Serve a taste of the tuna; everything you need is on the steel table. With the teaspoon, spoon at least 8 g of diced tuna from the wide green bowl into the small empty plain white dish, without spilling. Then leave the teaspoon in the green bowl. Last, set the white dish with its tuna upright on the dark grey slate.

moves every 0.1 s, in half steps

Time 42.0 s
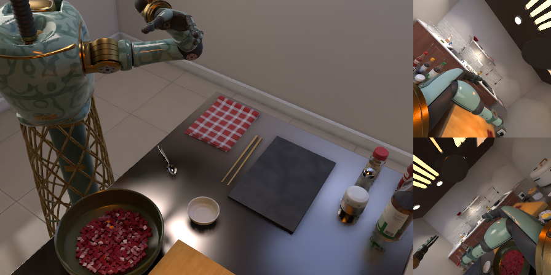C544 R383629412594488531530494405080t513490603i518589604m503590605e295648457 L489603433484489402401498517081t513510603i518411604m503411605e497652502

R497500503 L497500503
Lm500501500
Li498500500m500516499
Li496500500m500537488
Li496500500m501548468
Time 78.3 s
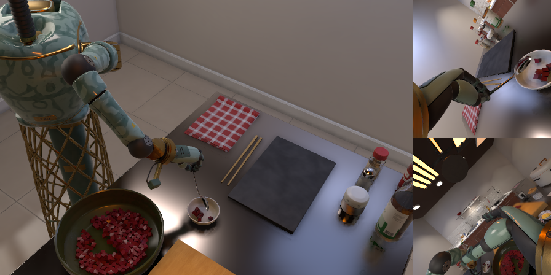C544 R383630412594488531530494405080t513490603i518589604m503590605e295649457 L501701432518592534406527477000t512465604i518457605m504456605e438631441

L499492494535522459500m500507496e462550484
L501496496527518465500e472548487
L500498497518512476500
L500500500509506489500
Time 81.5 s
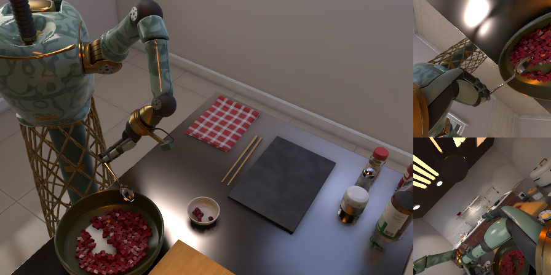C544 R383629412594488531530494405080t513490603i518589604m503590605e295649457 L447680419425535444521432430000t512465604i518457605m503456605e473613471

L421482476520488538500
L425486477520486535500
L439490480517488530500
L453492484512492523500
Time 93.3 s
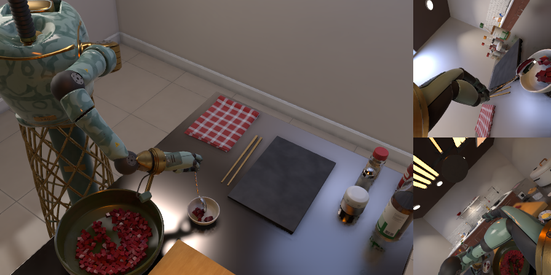C544 R383630412594488531530494405080t513490603i518589604m503590605e295649457 L502700431534583544411543487000t511465604i517457605m503455606e432639438

L508492515462470552500
L506492515455464557500
L494494510452460554500
L478498505451456550500
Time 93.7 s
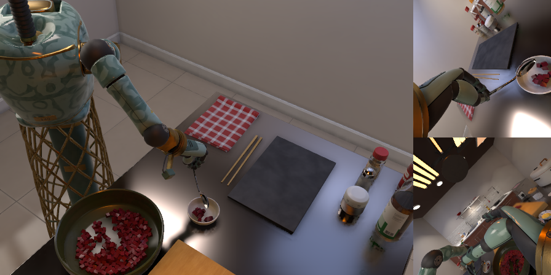C544 R383629412594488531531494405080t513490603i518589604m503590605e295649457 L501699432489598516410497456000t511465604i517457605m503455605e450623446

L464500499449454546500
L459500497450452544500
L457498495450452544500
L460498492450452544500
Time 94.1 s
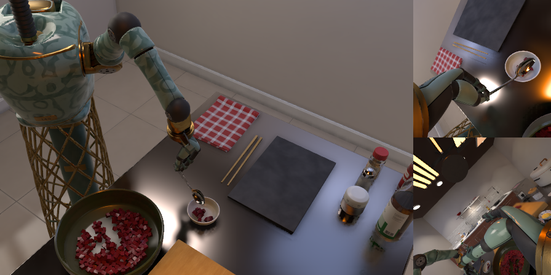C544 R383630412594488531530494405080t513490603i518589604m503590605e295649457 L491698429459586470439449439000t511465604i517457605m503455605e463614460

L461496491450454544500e567492576
L463494488454458542500e564500577
L471494491465466533500t505477489i499517491m501508496
L481496495476476522500
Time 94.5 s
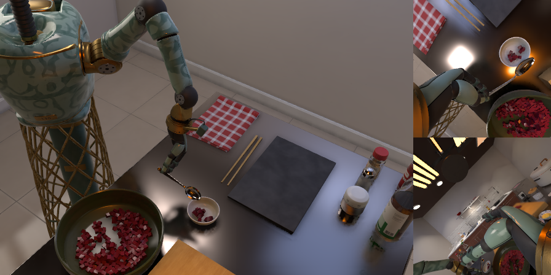C544 R384629412594488531531494405080t513490603i518589604m503590605e295648457 L483696425453555431478417448000t511465604i517457605m502455605e476613476

L490498497488488511500
hold
hold
hold
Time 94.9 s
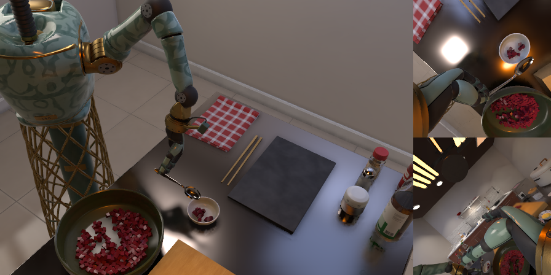C544 R383629412594488531530494405080t513490603i518589604m503590605e295648456 L482696424454549426485414452000t512465604i517457605m502456605e478614479

hold
hold
L501500506
L501500506
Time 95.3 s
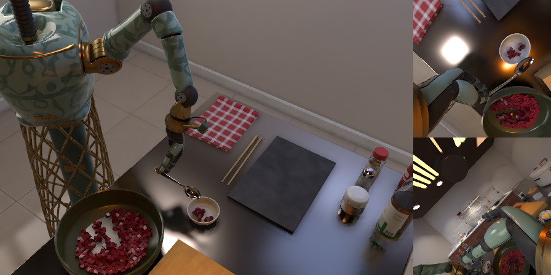C544 R383629412594488531530494405080t513490603i518589604m503590605e295648457 L482696425454549426485414452000t512465604i517457605m502456605e478614479

hold
L500500503
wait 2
L483482502503500505500
L464464499505500512500
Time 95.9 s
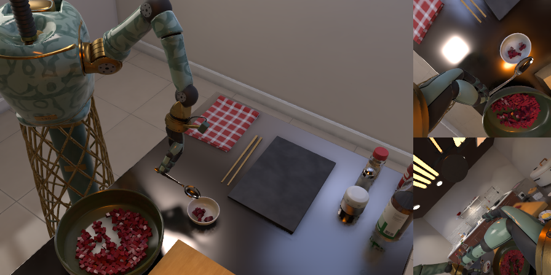C544 R384629412594488531530494405080t513490603i518589604m503590605e295648457 L481694425453549427487414451000t512465604i517457605m502456605e477613479

L441460493510500522500
L421464489516500531500
L415468486517502535500
L416472485517502535500
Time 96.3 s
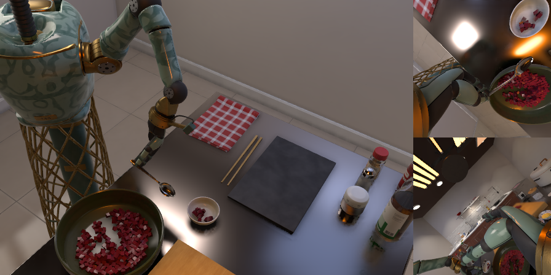C544 R383629412594488531530494405080t513490603i518589604m503590605e295648457 L466686422443546432504419442000t512465604i517457605m502456605e471610476

L419474485517500535500
L421476486518500538500
L422478484518500538500
L424480481516500537500e506522468
